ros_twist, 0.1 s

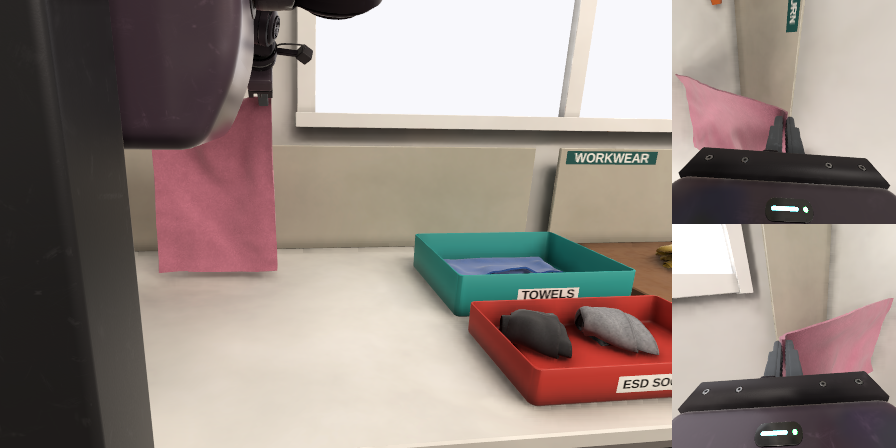R 612 -130 1238, 82 -1 -58, -58 0 -82, 4. L 609 95 1240, 82 0 -57, 57 -1 82, 4. Base. Camera -374 -174 1210, 96 -12 -25, -12 -99 2

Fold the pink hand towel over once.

right_twist: {linear: {x: 0.000, y: 0.000, z: 0.000}, angular: {x: 0.00, y: 0.00, z: 0.00}}
right_gripper: {position: 0.000}
left_twist: {linear: {x: 0.000, y: 0.000, z: 0.000}, angular: {x: 0.00, y: 0.00, z: 0.00}}
left_gripper: {position: 0.000}
cmd_vel: {linear: {x: 0.000, y: 0.000}, angular: {z: 0.00}}
